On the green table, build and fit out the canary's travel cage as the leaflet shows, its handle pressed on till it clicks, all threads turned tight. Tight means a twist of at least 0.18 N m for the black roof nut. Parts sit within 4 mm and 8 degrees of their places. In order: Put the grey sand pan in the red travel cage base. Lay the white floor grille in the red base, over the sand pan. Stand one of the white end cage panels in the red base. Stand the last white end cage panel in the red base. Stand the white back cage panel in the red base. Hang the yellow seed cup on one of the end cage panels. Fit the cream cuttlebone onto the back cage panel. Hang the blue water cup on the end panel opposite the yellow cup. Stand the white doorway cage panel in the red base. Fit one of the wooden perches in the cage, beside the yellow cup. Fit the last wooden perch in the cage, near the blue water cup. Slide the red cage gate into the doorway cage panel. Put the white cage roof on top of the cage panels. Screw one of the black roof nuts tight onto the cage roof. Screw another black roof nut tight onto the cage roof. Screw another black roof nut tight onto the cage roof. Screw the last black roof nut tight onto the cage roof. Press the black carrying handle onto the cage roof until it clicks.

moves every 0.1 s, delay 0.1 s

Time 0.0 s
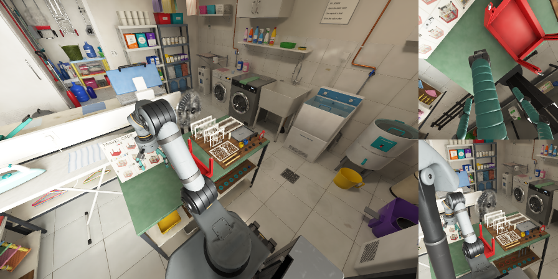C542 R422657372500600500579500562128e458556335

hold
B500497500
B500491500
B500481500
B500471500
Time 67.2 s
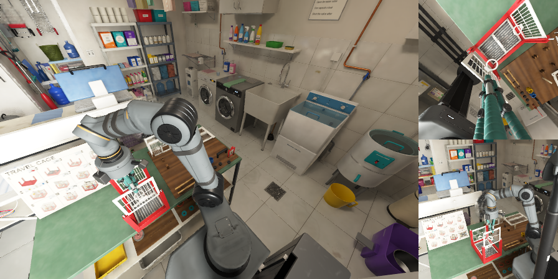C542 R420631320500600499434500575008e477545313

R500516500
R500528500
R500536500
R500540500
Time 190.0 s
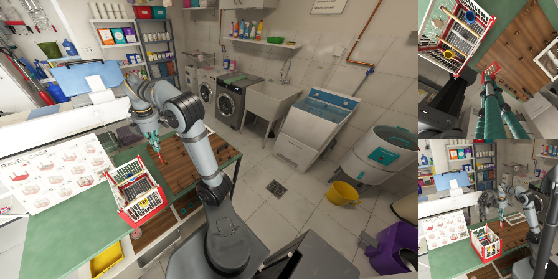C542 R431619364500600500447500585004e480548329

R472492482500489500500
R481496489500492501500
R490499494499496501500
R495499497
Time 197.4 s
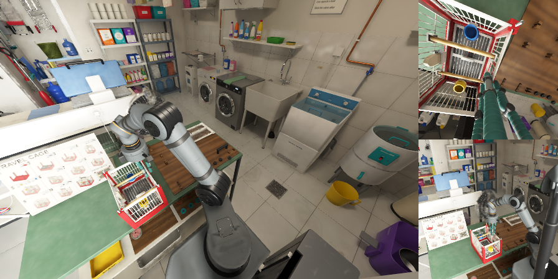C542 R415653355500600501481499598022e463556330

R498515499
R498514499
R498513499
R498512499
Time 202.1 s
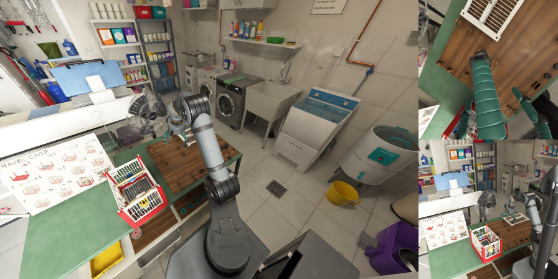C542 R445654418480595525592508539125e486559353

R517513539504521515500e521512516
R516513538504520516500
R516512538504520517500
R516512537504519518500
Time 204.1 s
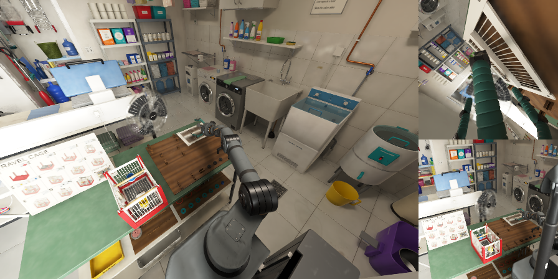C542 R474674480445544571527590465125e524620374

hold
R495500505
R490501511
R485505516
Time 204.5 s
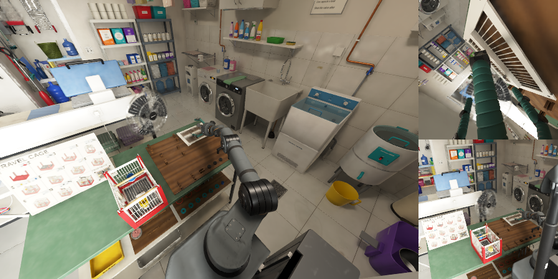C542 R473674481445544571527590466125e523620374

R486508517
R488507514500501501500
R492506511
R495504508
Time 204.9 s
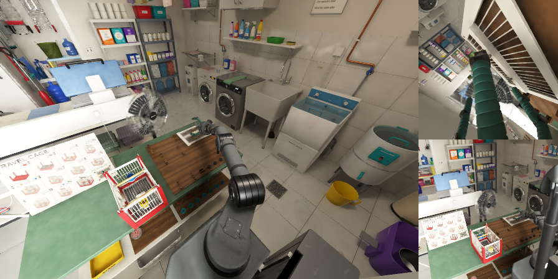C542 R467676487445544571527590465125e517623380

R497503505
hold
hold
hold
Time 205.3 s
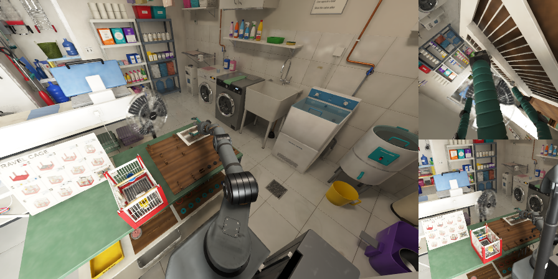C542 R465678489445544571526590465125e514626382

hold
R500502500
R501504500
hold
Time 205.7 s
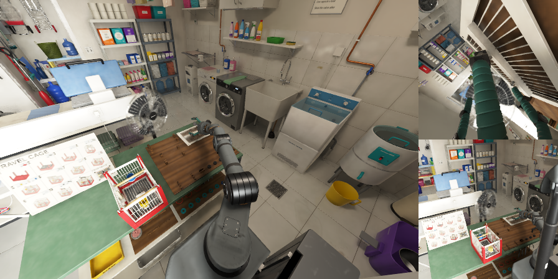C542 R466678489445543571526590465125e514626382

R500502500
hold
R500501500
hold
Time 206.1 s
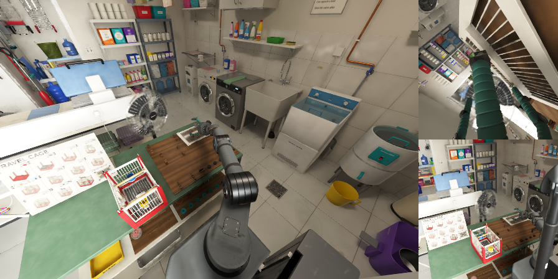C542 R466679489445543571526590465125e514627382

hold
R500500500500500500483
hold
hold
hold
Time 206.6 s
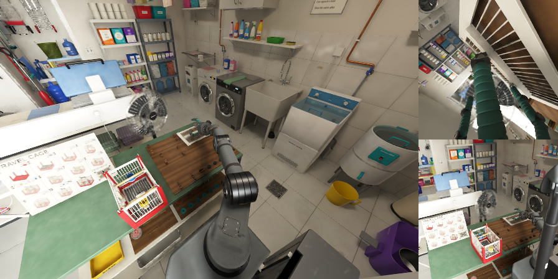C542 R466679489445543571526590465115e514627382

hold
hold
hold
R500500500500500500504
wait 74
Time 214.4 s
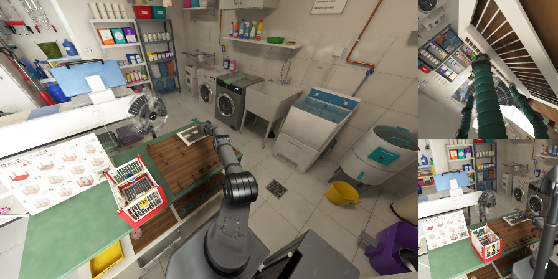C542 R466679489445543571526590465114e514627382

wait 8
R500492500
R500483500
R500476500
R501478500
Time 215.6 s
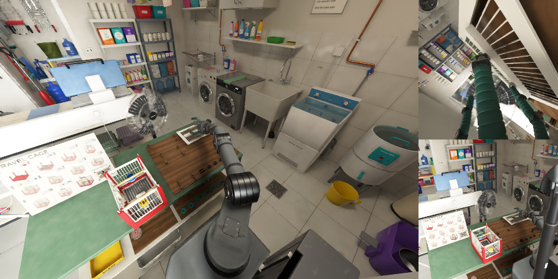C542 R466675489445544571526590465114e514624381

R500485500
R500492500
hold
hold
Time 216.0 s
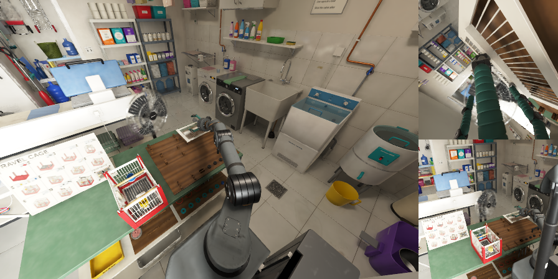C542 R466669489445544571526590465114e515618381

R500499500
hold
hold
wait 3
R500497499
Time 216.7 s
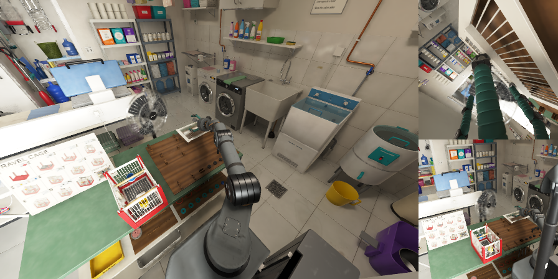C542 R466669489445543571526590465114e515618381

R500491499e500491500
R500483499e500483500
R500477500e499476501
R500476499e499475501
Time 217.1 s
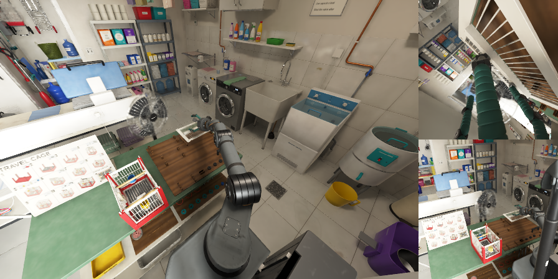C542 R466669489445543571526590465114e515619381

R500478499e500478500
R501485500
hold
hold
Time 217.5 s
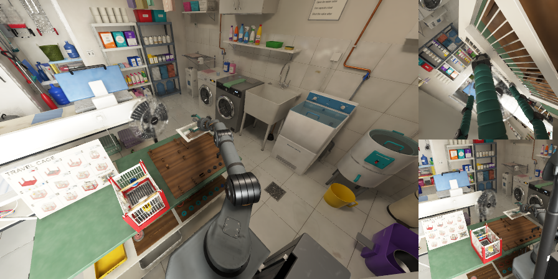C542 R466669489445544571526590465114e514618382

hold
hold
hold
hold
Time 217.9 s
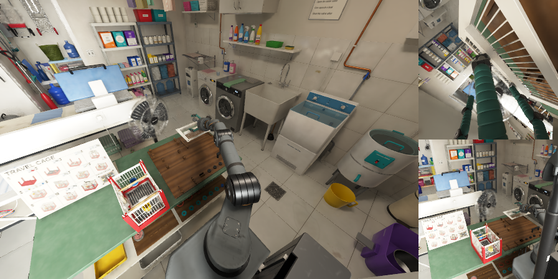C542 R466669489445543571526590465114e515617382

hold
R500499499
hold
hold
R496496493500498500500
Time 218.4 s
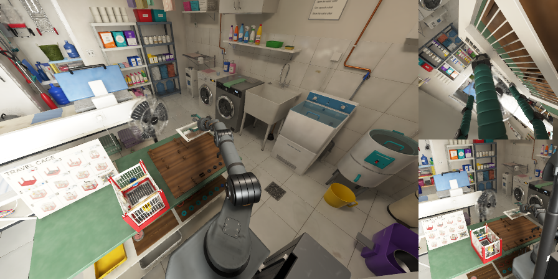C542 R466669489445543571526590465114e515617381

R492493484500495500500
R487487471500491500500
R482483460500487500500
R478481453499485500500
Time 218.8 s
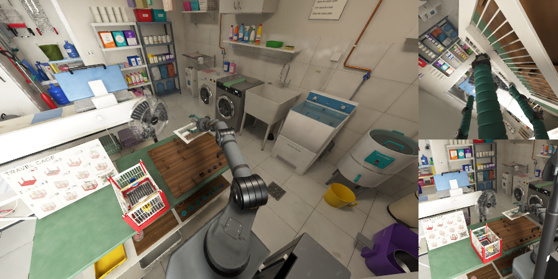C542 R462665481439544566530590468114e517614378

R477481451499484500500
R477480452500484500500
R477481452500484500500
R477481452499484501500
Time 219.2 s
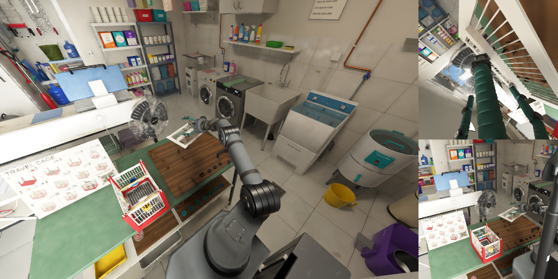C542 R452657460426544552537590476114e520604370

R477481452499484501500
R477481452499484500500
R477480451500484500500
R477480451500484500500
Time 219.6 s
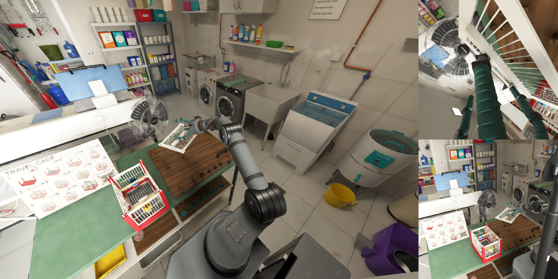C542 R442649440417544534541590484114e520595364

R478480452499484500500
R478481452499484500500
R478482452500484500500
R478484451500484500500
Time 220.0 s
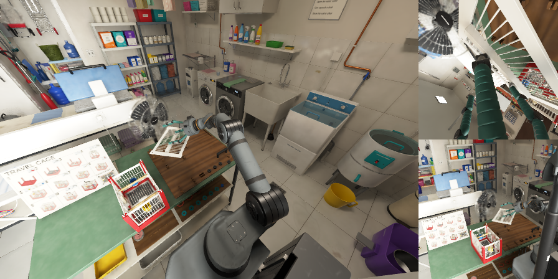C542 R432642419412544514544590493114e518588358

R478488451499484500500e491495491
R478493451499484501500e489497493
R479497452499484501500e488497494
R479499452499484500500e486500495
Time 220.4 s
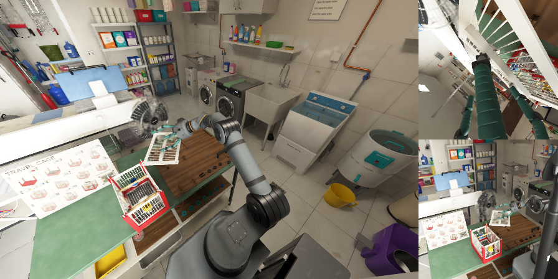C542 R423637399410544494544590503114e514584354

R478498452500484500500
R479499451500485500500
R479500451500485500500
R479499453500485500500
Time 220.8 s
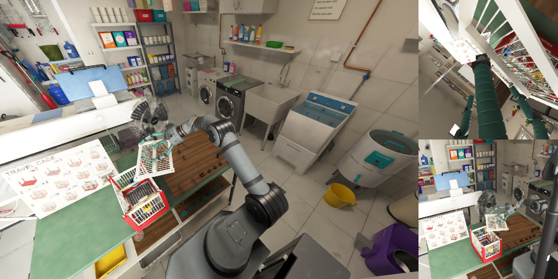C542 R414638378414544474542590513114e508584351

R480499453499485500500
R480500453499485500500
R480499453500485500500
R481499455500486500500
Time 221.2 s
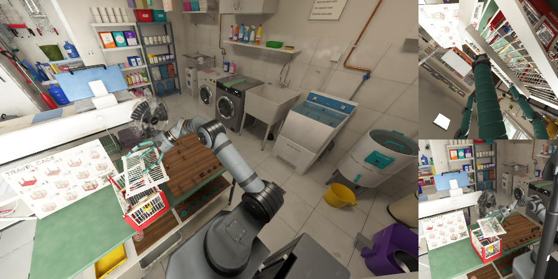C542 R405638357422544455538590522114e499584349

R483499459500487500500
R487500470500490500500
R492500481500494500500
R496499489499497501500e494505497
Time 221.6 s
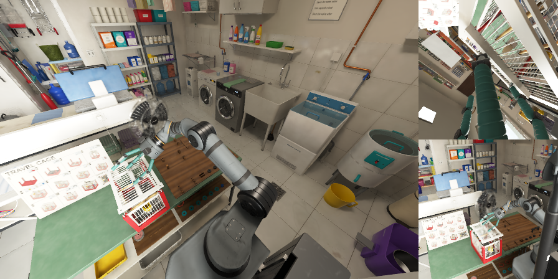C542 R398638342431545443534589528114e490584347

R499499494500498501500
R500500498500499500500
hold
hold
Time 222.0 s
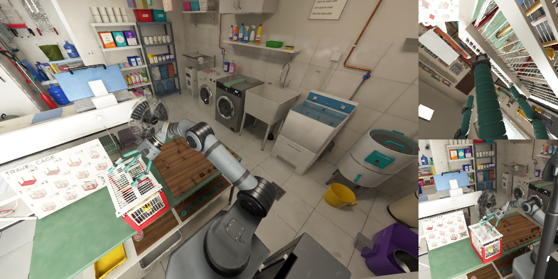C542 R397637339433544441533590529114e488585346

hold
hold
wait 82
R500503501
R500507502
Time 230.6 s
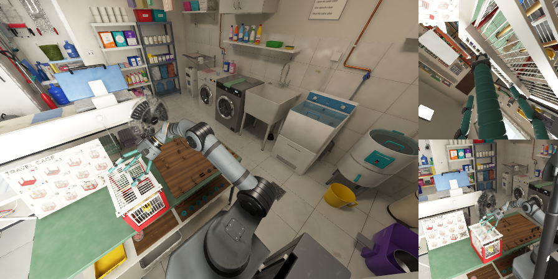C542 R397637339433544441533590529114e488585346

R500508502
R500507501
R500506500
R501504500
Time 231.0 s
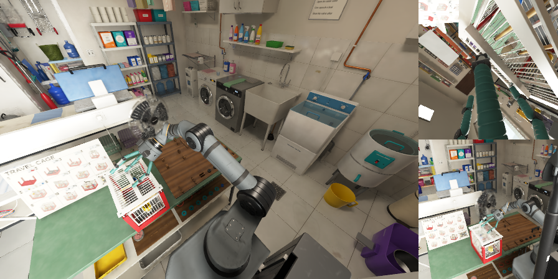C542 R397641340433544441533590529114e487587347

hold
hold
R500499500
hold
hold
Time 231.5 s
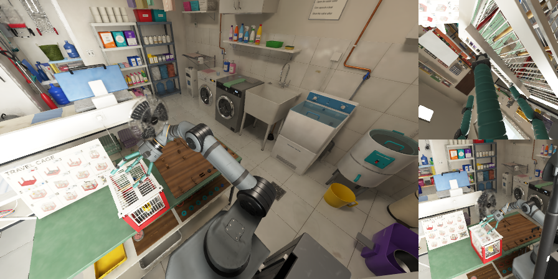C542 R397642340433544441533590529114e487587348

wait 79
R500503500
R500506499
R500506499
R501505500
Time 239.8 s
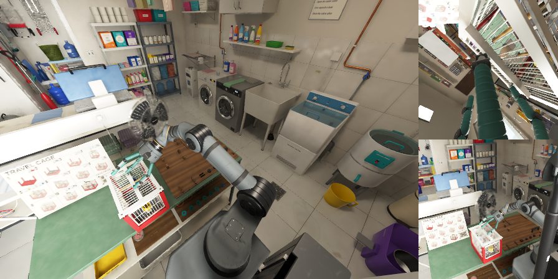C542 R397644340433544441533590529114e487588348

hold
hold
hold
hold
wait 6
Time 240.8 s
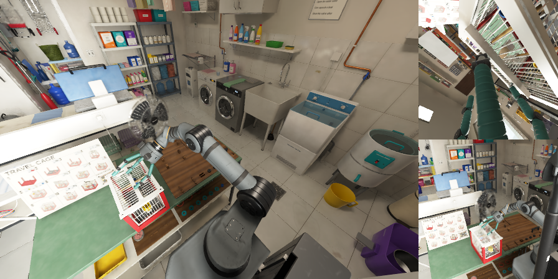C542 R397645340433544441533590529114e487589348

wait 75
R500503500
R500506500
R500507500
R500506500
R500505500
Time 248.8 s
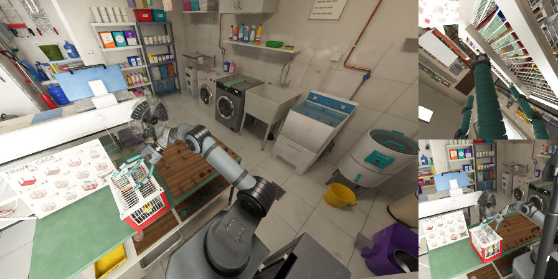C542 R397647340433544441533590529114e486590348

hold
R501501500
R501500500
hold
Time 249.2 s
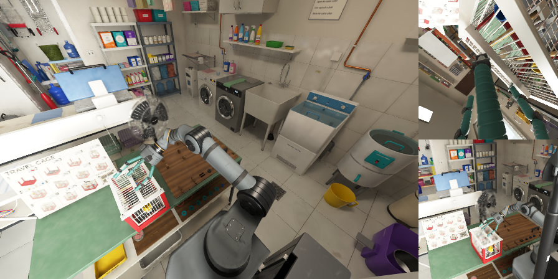C542 R397649340432544441533590529114e486591348

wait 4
R500500500500500500510
hold
hold
hold
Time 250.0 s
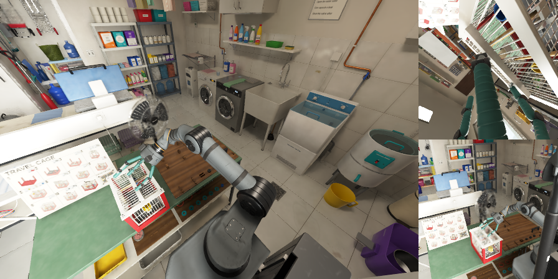C542 R397649340432544441533590529119e486591348

hold
hold
R500497500
R500492500
R500488500
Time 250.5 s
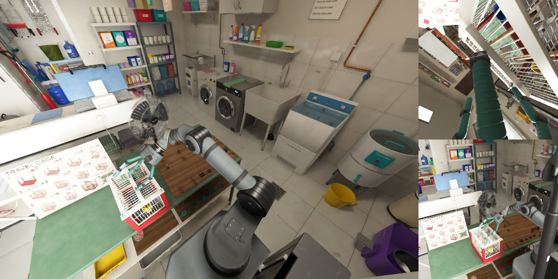C542 R397648340432544441533590529124e486591348

R500487500
R500489500
R500493500
hold
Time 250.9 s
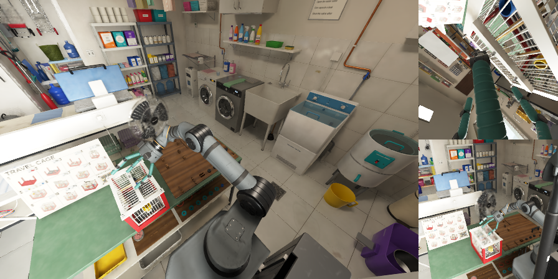C542 R397643340432544441533590529124e487588348

hold
hold
R506496503502499500460
R515492508506498500460
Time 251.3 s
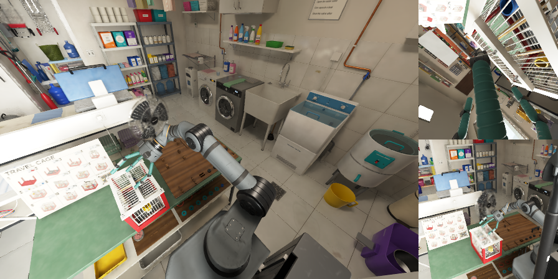C542 R397642340433544441533590529124e487587348

R529492516511496500460
R541495522514493500460
R547501526516492500460e526490503
R549508527517491500460e525494503
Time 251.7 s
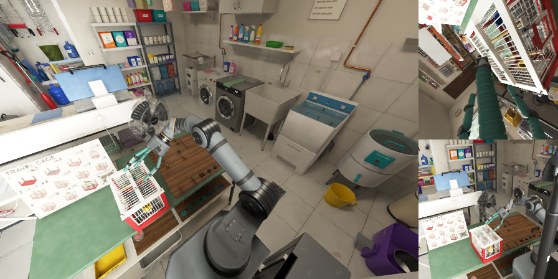C542 R411640348436554445530583546098e494581348

R549514526517490499460
R547519525516490499460
R546522526515490499460
R547523526515489498500
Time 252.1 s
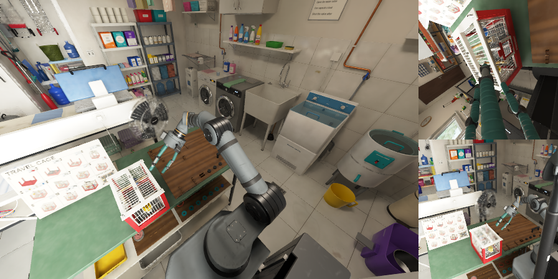C542 R432647359444567452522569569062e505579349

R547522525514489498500
R546522525514489497500e516503505
R546522525514488497500e516505504
R546522525514488497500
